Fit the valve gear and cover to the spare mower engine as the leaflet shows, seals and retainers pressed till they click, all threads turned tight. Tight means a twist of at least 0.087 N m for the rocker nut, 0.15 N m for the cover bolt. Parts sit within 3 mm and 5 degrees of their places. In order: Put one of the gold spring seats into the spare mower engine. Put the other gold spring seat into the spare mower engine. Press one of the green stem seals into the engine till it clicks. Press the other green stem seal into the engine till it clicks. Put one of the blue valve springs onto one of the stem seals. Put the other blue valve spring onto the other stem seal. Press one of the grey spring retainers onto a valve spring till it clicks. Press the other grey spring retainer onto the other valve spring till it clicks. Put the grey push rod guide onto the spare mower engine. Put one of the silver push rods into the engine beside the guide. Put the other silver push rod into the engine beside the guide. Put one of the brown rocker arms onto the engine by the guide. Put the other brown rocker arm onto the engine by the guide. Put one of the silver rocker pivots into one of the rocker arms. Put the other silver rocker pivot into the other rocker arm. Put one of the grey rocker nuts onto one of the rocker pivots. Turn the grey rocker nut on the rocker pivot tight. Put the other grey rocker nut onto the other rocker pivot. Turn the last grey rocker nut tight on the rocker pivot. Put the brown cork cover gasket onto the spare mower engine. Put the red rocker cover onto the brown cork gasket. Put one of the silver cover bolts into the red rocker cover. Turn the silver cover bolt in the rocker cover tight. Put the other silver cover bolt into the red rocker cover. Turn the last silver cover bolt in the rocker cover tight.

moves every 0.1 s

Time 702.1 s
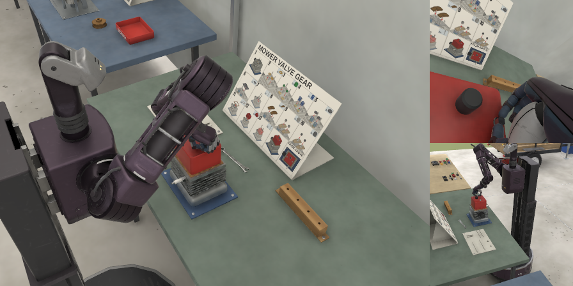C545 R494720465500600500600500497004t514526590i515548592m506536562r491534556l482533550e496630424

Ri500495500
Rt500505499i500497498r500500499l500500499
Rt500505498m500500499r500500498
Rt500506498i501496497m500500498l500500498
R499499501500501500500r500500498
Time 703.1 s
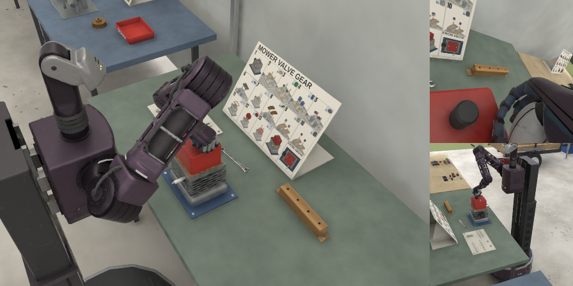C545 R493720464500600501592500461001t514528590i518546592m506536559r492534552l482533547e496633428

R498500501500528500500i499490494r500500499e489500513
R499500502500525500500t503510495i498490494m500501499l500501499e488498511
R499500501500524500500e490499510
R498500501500523500500t505511495i499488493e491500509
R497500499500521500500e492500508
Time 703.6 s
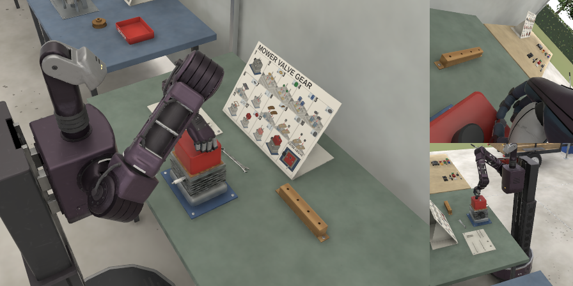C545 R494720465500600501570500429002t514528590i517546592m506537557r492534551l482534546e491633433

R496500499500514500500t503512494i502487491m500500499r500500499l501500499
Rt501511495i502489493
Rt500504498i501495497l500500499
R494499499500500500500t497494503i500502501m500500501r500500501l499500501
Rt498491503i500505501r500500501
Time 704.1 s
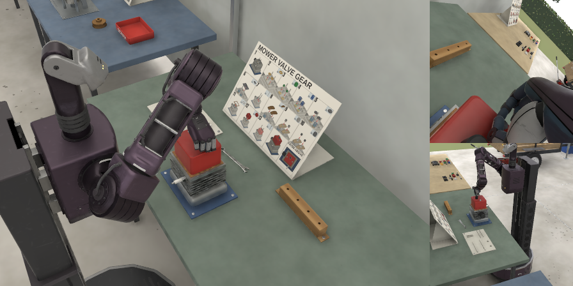C545 R494720465500600500557500418000t518533588i516544592m506537557r492534550l482534546e490633435

Rt498490503i500506500l500500501
R496500499t497489502i499510499m500500502r500500502l501500501
Rt498495500i499509499m500500503l501500501
Rt499500500i499505500m499500504l500500501
Ri499501500r500500502l500500501
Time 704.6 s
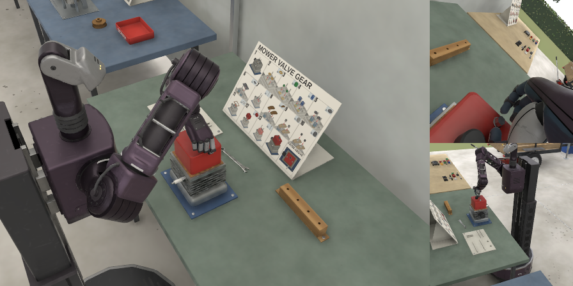C545 R493720465500600500557500418013t515522591i515556592m506537560r492534553l482534547e490633435

Ri500499500l500500501
Ri500499500r500500502l500500501
Ri500499500
hold
Rl501499502
hold
R499500500l501500501
R499500499l500499500
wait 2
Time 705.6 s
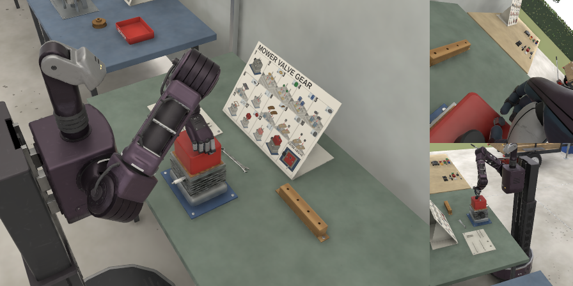C545 R493720465500600500557500418010t515524591i515555592m505537562r492534555l482532550e490633435

hold
Ri500501500l500501500
hold
R499499500
R499496500
R499494500e495494498
R499491500e492492497
R499489500e491490497
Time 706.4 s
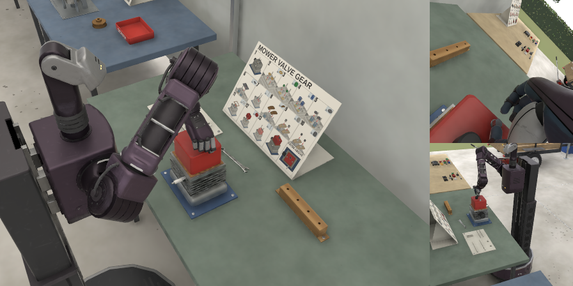C545 R493718465500600501557500418011t515524591i515556592m505537562r492534555l482533550e488631434

R499485500e490488495
R499485500e490489496
R499491500e493493497
hold
hold
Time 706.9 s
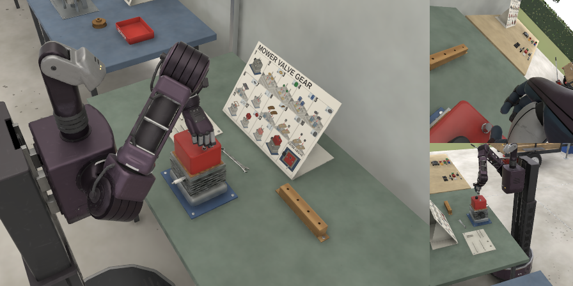C545 R493713464500600501557500418011t515524591i515556592m505537562r492534555l482533550e485627432

R500495500e496496498
R500489500e491492496
R499482500e486487495
R499479500e482485494
R499475501e478483493
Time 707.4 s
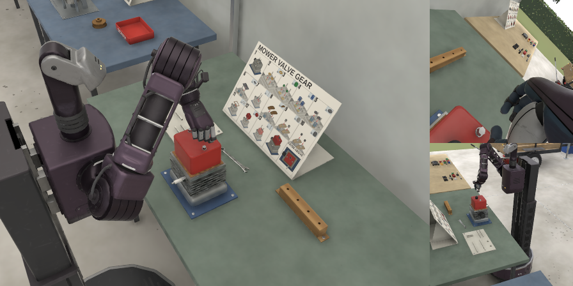C545 R493707464500600500557500418011t515524591i515556592m505537562r492534555l482533550e480622430

R499475501e476485493
R499483500e483490496
R499493500
hold
hold
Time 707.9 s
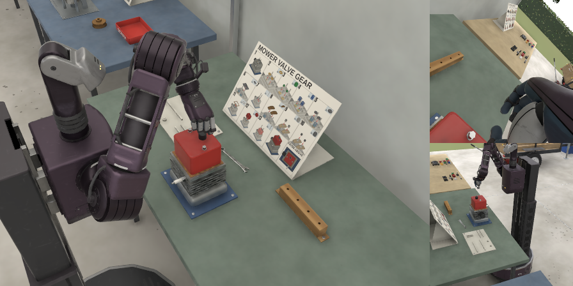C545 R493700465500600500557500418011t515524591i515556592m505537562r492534555l482533550e473618429

hold
hold
hold
hold
hold
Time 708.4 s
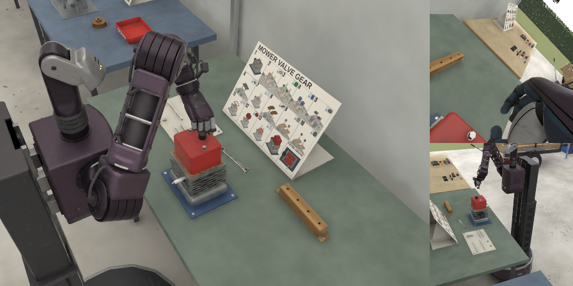C545 R493700465500600500557500418011t515524591i515556592m505537562r492534555l482533550e473618429

hold
hold
hold
hold
hold
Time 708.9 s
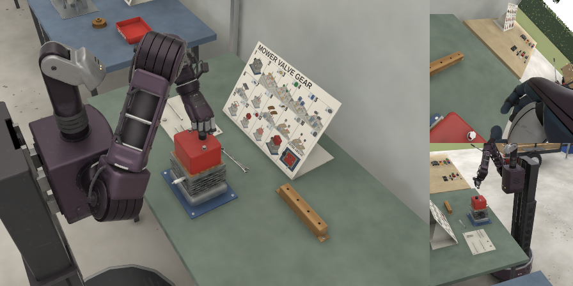C545 R493700465500600500557500418011t515524591i515556592m505537562r492534555l482533550e473618429

done
